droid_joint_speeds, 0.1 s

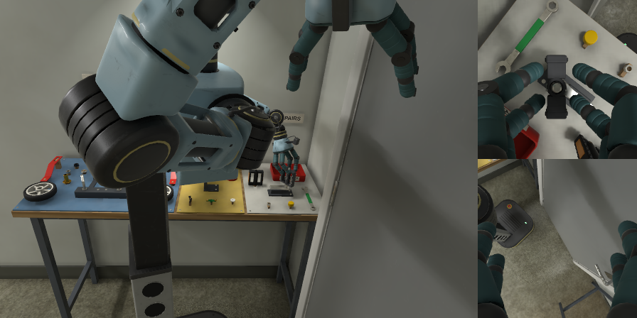R joints 71 145 -19 102 -24 115 -135, 140 -398 658, 43 29 -86, 71 -70 12, 112, tips 19 -66 131, 19 66 131, -19 66 131, -19 -66 131. L joints 46 67 -71 98 -89 49 -137, 466 254 117, 18 -44 -88, -93 -38 0, 26, tips 18 22 131, 19 -21 131, -19 -21 131, -19 21 131. Torso joints 845. Base. Camera -113 -715 731, 31 83 -46, 95 -32 6

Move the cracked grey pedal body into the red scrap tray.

[0.00, 0.00, 0.00, 0.00, 0.00, 0.00, 0.00, 0.00, 0.000, 0.000, 0.000, 0.000, 0.000, 0.000, 0.000, 0.000, 0.000, 0.000, 0.000, 0.000, 0.00, 0.00, 0.00, 0.00, 0.00, 0.00, 0.00, 0.84, 0.000, -0.010, 0.000, 0.000, 0.012, 0.000, 0.000, 0.012, 0.000, 0.000, -0.010, 0.000, 0.000, 0.000, 0.000, 0.00]
